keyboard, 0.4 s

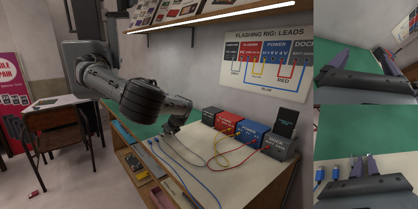R 47 452 772, -23 72 65, 82 -21 52, 17. L 68 374 1146, 99 7 -11, -6 -47 -88, 94. Base. Camera 478, -1 36 93, 100 3 0

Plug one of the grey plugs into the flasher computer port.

R> d9 f2 w6 l1
